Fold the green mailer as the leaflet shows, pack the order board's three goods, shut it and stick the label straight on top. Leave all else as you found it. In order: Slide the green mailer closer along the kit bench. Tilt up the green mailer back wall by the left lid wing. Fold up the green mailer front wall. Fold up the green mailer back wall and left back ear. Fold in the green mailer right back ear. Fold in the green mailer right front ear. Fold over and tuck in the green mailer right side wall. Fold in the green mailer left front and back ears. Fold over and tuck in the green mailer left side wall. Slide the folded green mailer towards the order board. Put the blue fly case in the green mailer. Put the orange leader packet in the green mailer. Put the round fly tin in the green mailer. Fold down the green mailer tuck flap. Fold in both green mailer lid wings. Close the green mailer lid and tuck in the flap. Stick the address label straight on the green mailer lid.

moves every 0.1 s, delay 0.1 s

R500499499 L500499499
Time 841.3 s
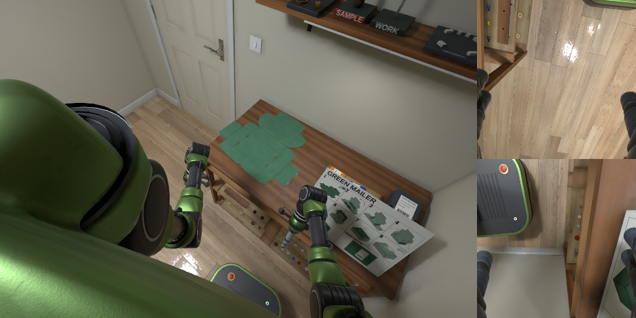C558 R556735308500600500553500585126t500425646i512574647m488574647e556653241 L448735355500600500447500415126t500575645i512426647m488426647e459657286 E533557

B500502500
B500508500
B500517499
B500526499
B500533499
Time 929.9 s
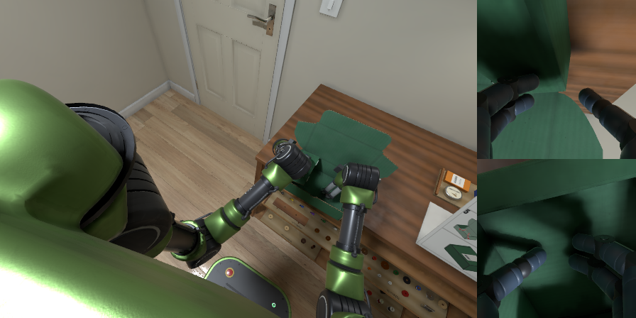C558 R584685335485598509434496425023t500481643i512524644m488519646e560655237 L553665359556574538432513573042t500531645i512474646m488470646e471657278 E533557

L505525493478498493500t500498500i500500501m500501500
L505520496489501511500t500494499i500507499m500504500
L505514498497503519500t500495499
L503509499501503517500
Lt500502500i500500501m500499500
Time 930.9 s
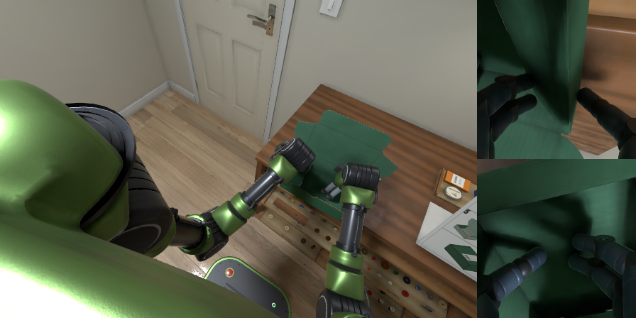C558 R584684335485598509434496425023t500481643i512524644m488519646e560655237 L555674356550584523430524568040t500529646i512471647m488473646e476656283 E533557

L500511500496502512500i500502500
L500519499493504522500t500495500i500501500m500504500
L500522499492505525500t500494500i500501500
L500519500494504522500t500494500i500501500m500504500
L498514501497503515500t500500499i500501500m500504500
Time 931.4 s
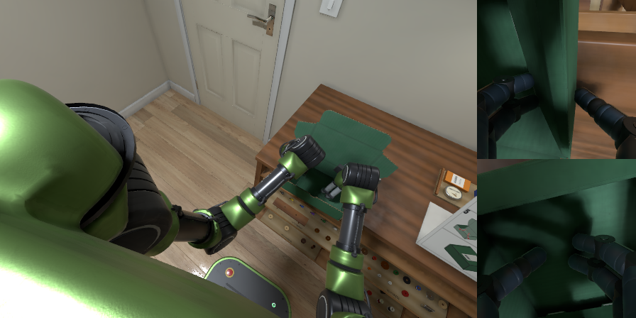C558 R584684335485598509434496425023t500481643i512524644m488519646e560655237 L554680355533593515429514569035t500525646i512470647m488476646e482654287 E533557

L497509502499503510500t500498499m500499500
L495506503500502506500t500487496i500510498m500508498
Rt500499501 L494504504501502504500t500476491i500519495m500517495
Lt500471486i500525492m500523491
L497501502t500476487
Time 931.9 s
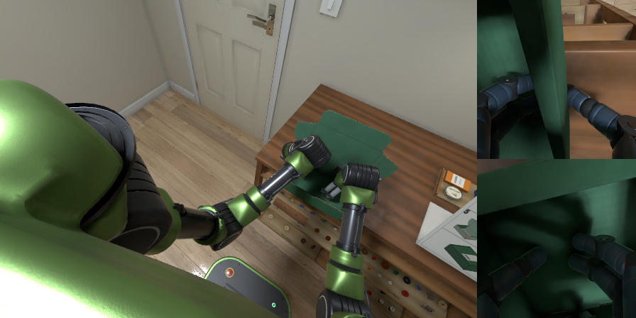C558 R584684335485598509434496425023t500482643i512524644m488519646e560655237 L553683356522597512430507571022t500516643i512474646m488480646e486653289 E533557

L497501502498500497500t500476488i500525492m500523491
L497500502495500493500i500522492m500521492
L497498502492500488500t500477489i500518494m500518494
L498497502490500485500t500479489i500512496
L498497501492500487500m500514495
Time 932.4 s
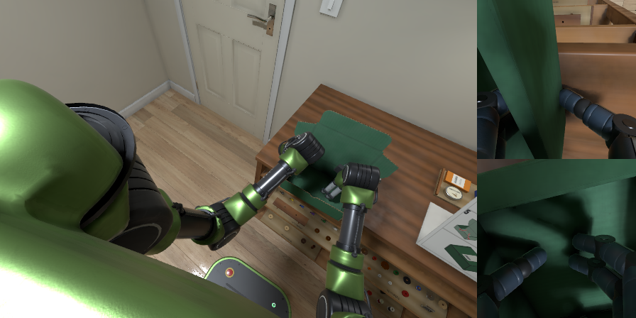C558 R584684334485598508434496425023t500482643i512524644m488519646e560655237 L551683356529596507431516571004t500509641i512486643m488490643e484653289 E533557

L499497501494500491500t500479489i500514495m500517493
L500497500497500495500i500516494m500518492
hold
Lt500479489m500519491
hold
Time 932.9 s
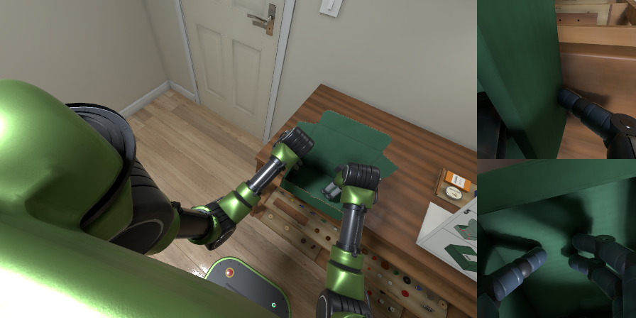C558 R584684334485598508434496425023t500482643i512524644m488519646e560655237 L551683357538593501433527569003t500508642i512486645m488489645e481654289 E533557

hold
L501497500i500517492m500520490
L501498499502500502500
L502499499505500506500
L503500498507500510500
L504501498509500513500
L504503498509500514500
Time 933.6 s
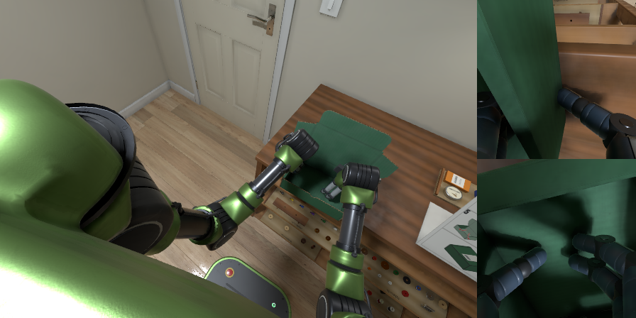C558 R584685334485598508434496425023t500482643i512524644m488519646e560655237 L551683357531595505431518570003t500508642i512486645m488490645e482654289 E533557

L504504498508501514500
L503505498507501512500
L503506499505501509500
Rt500500501 L502506499i500516493m500518492
L502506499501500503500
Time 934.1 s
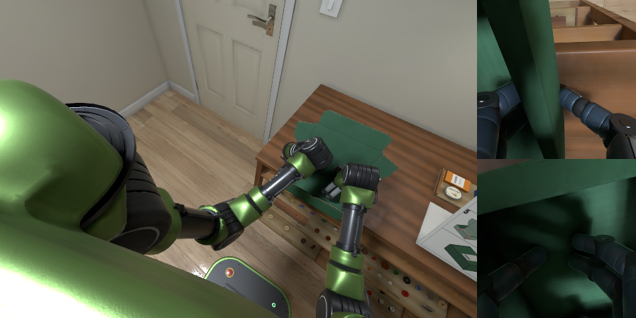C558 R584685335485598508434496425023t500481643i512523644m488519646e560655238 L552683357516598515430500572003t500509642i512486644m488491643e487652289 E533557

hold
hold
hold
L501505500t500488494i500508497m500509496
L501504500t500499500i500501500m500501500
L501502500500500500500t500501500i500499500m500499500
